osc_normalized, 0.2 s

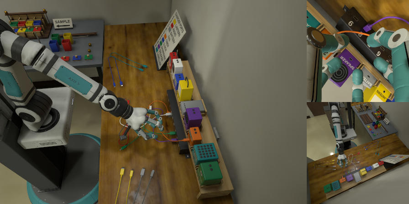R 583 -146 129, 72 -19 -67, 23 97 -3, 52, tips 0 -34 146, 32 -10 146, 20 28 147, -20 27 146, -32 -10 147. Base. Camera 507 -608 906, 9 62 -78, 99 -13 1

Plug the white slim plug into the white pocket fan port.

[0.001, 0.062, 0.001, 0.169, -0.007, -0.201, 0.34, 0.000, 0.000, 0.000, 0.000, 0.000, 0.000, 0.000, 0.000, 0.000, 0.000, 0.000, 0.000, 0.000, 0.000, 0.000, 0.000, 0.000, 0.000]
